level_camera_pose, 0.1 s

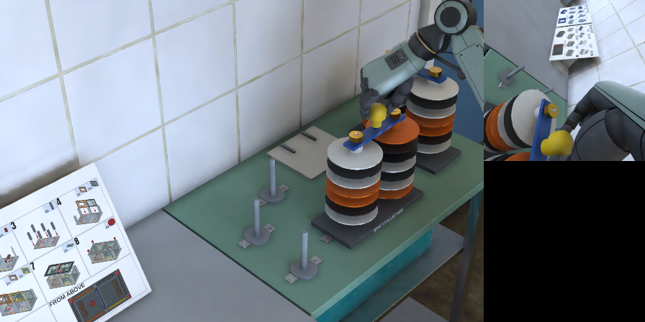R 265 931 1451, -12 94 32, -94 0 -35, 20, tips 20 29 149, 20 82 150, 8 54 76, -14 51 68. Base. Camera 1213, -2 59 81, 100 3 0
R566733613488594532406500465020t500500500i500500500m500500500r500500500 B500500500

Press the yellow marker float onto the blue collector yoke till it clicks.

R566733613488594532406500465004t502528492i504472491r500500501
